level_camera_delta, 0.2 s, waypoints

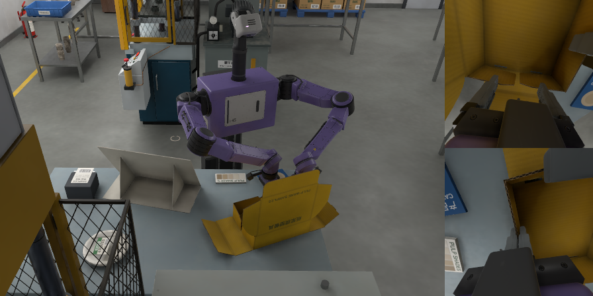R 217 1169 1322, 0 100 -1, 38 -1 -92, 7. L 345 1141 1266, 1 100 0, -37 0 93, 85. Base. Camera 2047, 1 56 83, 100 -1 0

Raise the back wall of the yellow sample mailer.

R500501500501500500493 L499511497502499501494 B500500500
